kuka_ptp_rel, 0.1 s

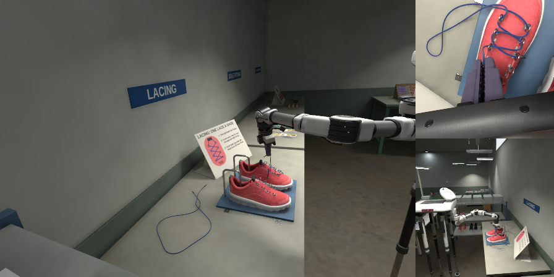R joints -43 98 91 84 71 86 -70, 803 -33 187, -8 -20 -98, -51 85 -13, 4. Torso joints 676. Base. Camera 659 1025 639, 40 -86 -32, -92 -39 -9

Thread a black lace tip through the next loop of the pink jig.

PTP_REL {A1 -2.46, A2 -0.65, A3 0.17, A4 2.57, A5 0.46, A6 -4.34, A7 -8.59}
GRIP(0.0)
